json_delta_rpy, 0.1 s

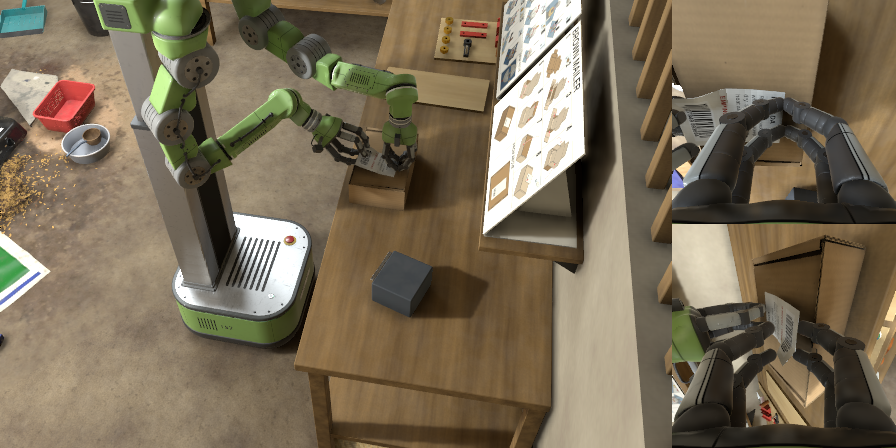R 451 -36 910, 82 0 -58, -58 0 -82, 23, tips 18 -17 147, 18 21 147, -18 18 146, -18 -17 147. L 559 -37 891, 0 -1 -100, 100 0 0, 0, tips 19 4 146, 18 -6 146, -18 -4 146, -18 7 146. Base. Camera 747 -1445 2286, -17 63 -76, 98 22 -4

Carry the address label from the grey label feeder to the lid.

{"right": {"position": {"x": -6.8, "y": -12.5, "z": 7.9}, "rotation": {"roll": 0.4, "pitch": -1.6, "yaw": -0.3}, "grip": 0.20, "index": {"index_x": 0.0, "index_y": -1.5, "index_z": 0.0}}}
